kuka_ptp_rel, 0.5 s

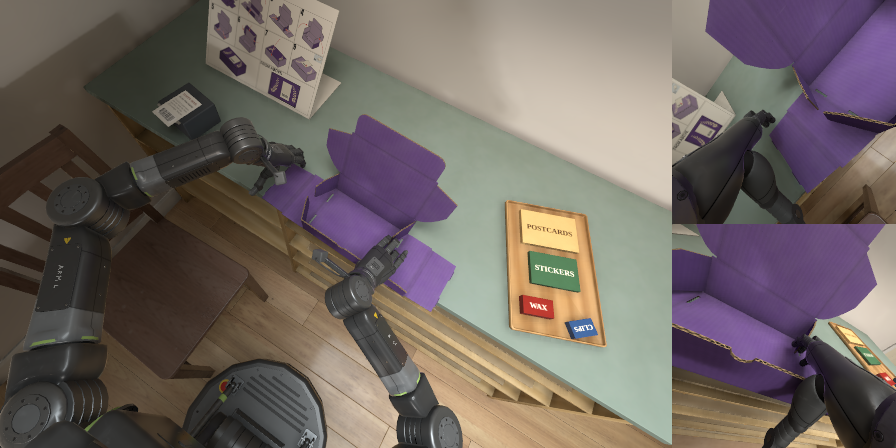R joints 68 18 -62 100 16 -93 75, 593 -36 802, 19 8 -98, 96 -22 17, 96, tips 15 -37 107, 22 129 108, 4 127 110, -14 110 120, -31 125 83. L joints 101 44 -87 75 79 -72 18, 638 282 855, -19 11 -97, -95 22 21, 96, tips 15 36 106, 21 -130 107, 4 -131 108, -13 -131 105, -31 -125 83. Torso joints 172. Base. Camera 319 -62 1602, 37 18 -91, 54 -84 5

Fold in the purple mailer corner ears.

R: PTP_REL {A1 0.09, A2 0.00, A3 0.04, A4 0.17, A5 0.02, A6 -0.18, A7 0.01}
L: PTP_REL {A1 -2.99, A2 -5.58, A3 0.12, A4 -10.70, A5 0.01, A6 3.93, A7 -4.93}
